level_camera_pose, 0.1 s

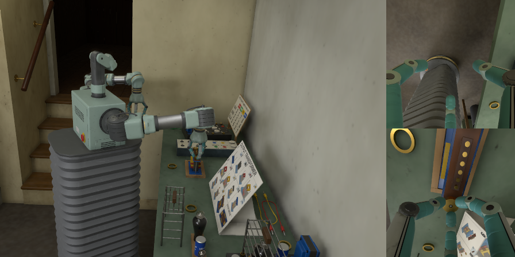R 84 806 1657, 0 100 0, 96 0 -27, 20, tips 0 -18 147, 16 8 146, -15 10 146. L -309 730 2038, 1 100 1, 84 -1 54, 81, tips 0 48 146, 42 -25 146, -42 -24 147. Base. Camera 1779, 3 36 93, 100 -8 0
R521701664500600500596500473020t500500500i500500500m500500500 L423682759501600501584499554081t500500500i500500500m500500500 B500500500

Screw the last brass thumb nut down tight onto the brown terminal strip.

R521702664499600500557500418005t500506498i494497497m505494497 L423682759501600501584499554080
